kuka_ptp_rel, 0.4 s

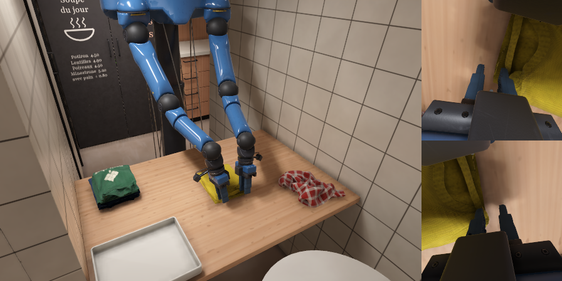R joints -11 37 43 4 -63 -80, 680 -81 33, 26 12 -96, 96 -2 26, 26. L joints -16 41 35 3 -59 -75, 680 32 33, 26 -12 -96, -97 -2 -26, 26. Torso joints 747. Base. Camera 1389 -536 829, -75 41 -52, 48 88 1

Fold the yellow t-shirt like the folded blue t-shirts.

R: PTP_REL {A1 0.48, A2 -0.50, A3 2.61, A4 0.17, A5 -1.00, A6 -0.51}
L: PTP_REL {A1 0.46, A2 -1.04, A3 3.82, A4 -0.28, A5 -1.60, A6 -0.10}
